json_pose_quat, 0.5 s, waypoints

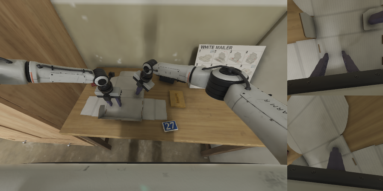R 577 43 23, 12 30 -95, -63 -71 -31, 0. L 484 187 16, 8 -2 -100, -6 -100 1, 51. Base. Head 0 53. Camera 141 -1 559, 61 0 -79, 0 -100 0
{"right": {"position": [0.577, 0.043, 0.023], "rotation": [0.163, -0.926, 0.341, -0.006], "gripper": 0.000}, "left": {"position": [0.484, 0.187, 0.016], "rotation": [0.008, 0.999, -0.031, 0.041], "gripper": 0.051}, "base": [0.000, 0.000, 0.000], "head": [0.002, 0.920]}

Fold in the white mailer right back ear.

{"right": {"position": [0.579, 0.049, 0.017], "rotation": [0.162, -0.854, 0.494, 0.021]}, "left": {"position": [0.480, 0.187, -0.004], "rotation": [0.027, 0.999, -0.031, 0.032]}, "base": [0.000, 0.000, -0.001]}
